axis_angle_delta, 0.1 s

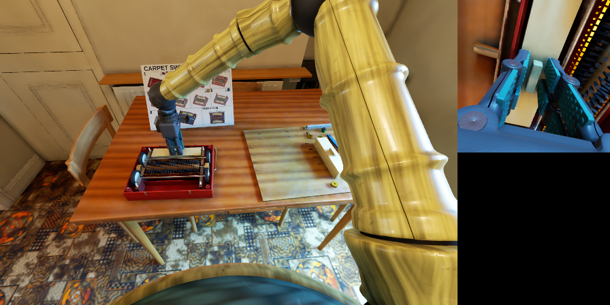R 720 113 840, 0 0 -100, -99 11 0, 23. Base. Head -8 44. Camera 131 -12 1371, 71 -11 -70, -15 -99 0

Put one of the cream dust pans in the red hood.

position: 0.0 0.0 0.5; rotation: 0.84 -0.15 -0.53 0.2
base: 0.0 0.0 0.0
